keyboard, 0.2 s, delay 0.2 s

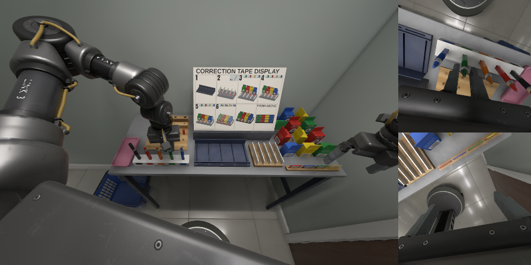R 478 386 198, 0 100 0, 96 0 -27, 110. L -128 473 317, 0 100 0, -100 0 -9, 21. Camera 597, 0 76 65, 100 0 0

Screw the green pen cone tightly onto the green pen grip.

L> q24
